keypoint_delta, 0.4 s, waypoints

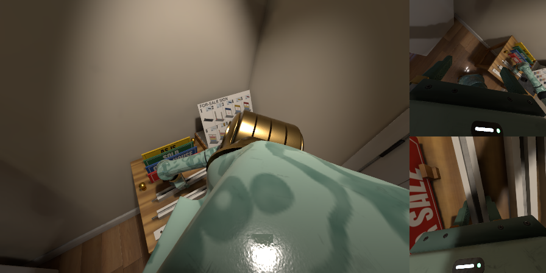R -107 715 385, 31 93 20, 53 0 -85, 35. L -418 194 -166, -30 85 44, 56 -21 80, 110. Base. Head -70 43. Camera 737, 0 68 73, 100 0 0

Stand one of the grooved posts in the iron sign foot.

R500500500518501471482501530 L500500500 B500500500
